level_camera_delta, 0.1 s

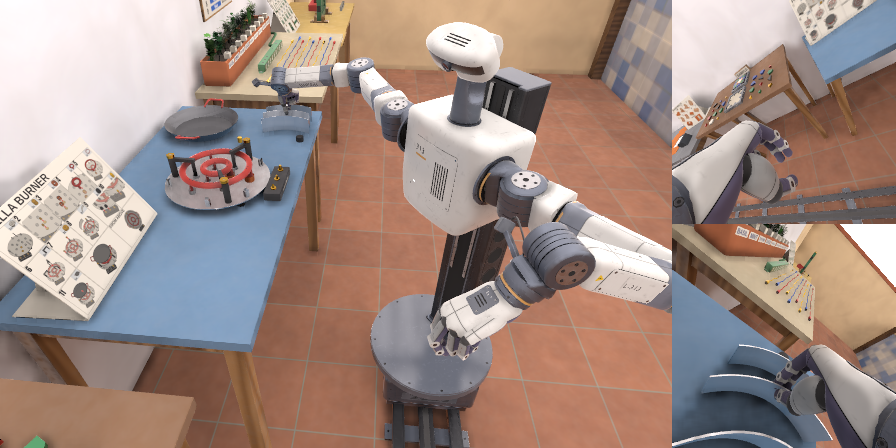R -214 762 1712, 1 99 11, 11 -11 99, 0, tips 15 42 124, 24 53 126, 7 54 125, -10 40 61, -21 40 55. L 194 596 427, 0 100 1, 98 0 18, 25, tips 15 -27 124, 24 -67 126, 7 -67 126, -10 -40 66, -21 -40 60. Base. Camera 819, 0 63 78, 100 1 0

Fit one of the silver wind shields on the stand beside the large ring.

R500500500t502516494i497491496m499493497r500500498l500500498 L500500500500500500499t500500500m500500500r500500500l500500499 B500500500
